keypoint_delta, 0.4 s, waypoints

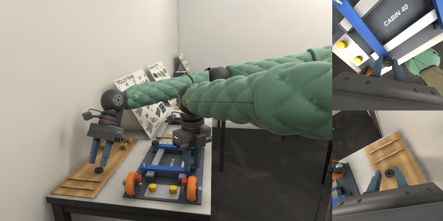R -237 370 673, -23 85 -47, -90 0 44, 36. L 68 367 624, 0 100 0, 86 0 50, 26. Base. Camera 1218, -1 29 96, 100 3 0

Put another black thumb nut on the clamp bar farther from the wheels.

R499524500 L500500500477500488522501514 B500500499
